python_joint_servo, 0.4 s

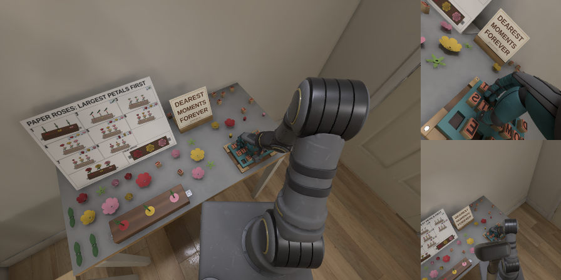R joints 2 27 -10 134 -76 -35 40, 410 31 52, -3 10 -99, 83 56 3, 28, tips 13 18 105, 20 58 106, 6 58 105. Torso joints 579. Base. Head 1 57. Camera 9 160 737, 54 1 -84, 1 -100 0
arm.servo_j([0.031, 0.478, -0.176, 2.344, -1.335, -0.611, 0.704])
arm.gripper.move(0.028)
arm.move_thumb(0.013, 0.018, 0.105)
arm.move_index(0.020, 0.058, 0.106)
arm.move_middle(0.006, 0.058, 0.105)
torso.move(0.579)
base.move(0.000, 0.000, 0.000)
head.move(0.014, 0.999)

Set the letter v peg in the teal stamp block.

arm.servo_j([0.002, 0.468, -0.158, 2.214, -1.269, -0.444, 0.968])
arm.gripper.move(0.031)
arm.move_thumb(0.013, 0.017, 0.105)
arm.move_index(0.020, 0.061, 0.106)
arm.move_middle(0.006, 0.062, 0.106)
